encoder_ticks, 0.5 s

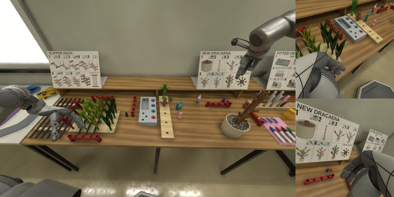R joints 89 63 -74 72 -112 81 -116, 751 -353 399, -3 2 -100, 82 -58 -4, 45, tips 14 20 134, 26 81 135, 6 81 135, -11 43 71. L joints -20 60 33 131 102 -96 34, 317 419 258, -49 -49 -72, -87 18 46, 104, tips 9 10 133, 25 -112 135, 7 -113 135, -11 -113 131. Torso joints 751. Base. Camera 132 7 715, 71 17 -68, 22 -98 -1
3062,2768,1210,2870,778,2975,725,45,14,20,134,26,81,135,6,81,135,-11,43,71,1818,2734,2427,3538,3209,952,2432,104,9,10,133,25,-112,135,7,-113,135,-11,-113,131,751,0,0,2048

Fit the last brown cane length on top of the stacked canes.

3061,2775,1210,2878,777,2973,727,45,13,20,134,25,81,135,6,81,135,-11,43,70,1815,2733,2433,3549,3210,953,2439,104,9,10,133,25,-112,135,7,-113,135,-11,-113,131,751,21,109,2157
